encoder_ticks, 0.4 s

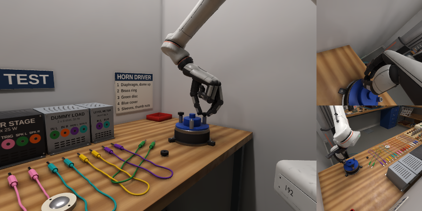R joints 55 29 91 -56 112 113, 261 -452 916, 1 1 -100, -94 34 -1, 16, tips 22 47 176, 33 85 178, 8 85 177, -14 60 80, -31 59 72. Torso joints 465. Base. Camera 422 260 1038, 4 -99 -14, -100 -4 0
2678,2374,3080,1407,3322,3332,16,22,47,176,33,85,178,8,85,177,-14,60,80,-31,59,72,465,0,0,2048

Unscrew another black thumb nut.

2620,2195,3340,1332,2928,3142,2,21,62,172,32,80,176,8,79,175,-15,60,80,-30,59,73,465,0,0,2048
